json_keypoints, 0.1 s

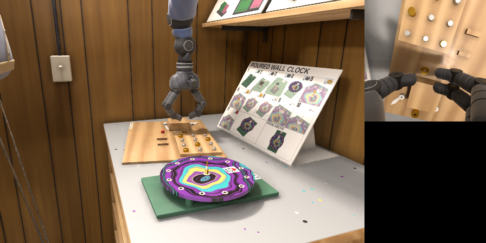R 700 170 65, 0 -2 -100, -100 -3 0, 31, tips 0 -27 158, 15 26 160, -15 26 160. Camera 384 -804 337, 29 92 -27, 95 -30 0
{"arm": {"points": [700.2, 172.5, 184.6, 725.3, 171.0, 64.6, 674.0, 169.7, 64.8], "thumb": [0.0, -27.4, 158.4], "index": [15.2, 26.5, 160.0], "middle": [-15.2, 26.3, 160.0]}}

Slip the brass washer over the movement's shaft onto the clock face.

{"arm": {"points": [702.7, 175.8, 177.2, 728.4, 178.8, 57.2, 677.5, 174.4, 57.1], "thumb": [0.0, -27.1, 158.5], "index": [15.2, 26.4, 160.8], "middle": [-15.2, 26.4, 159.9]}}
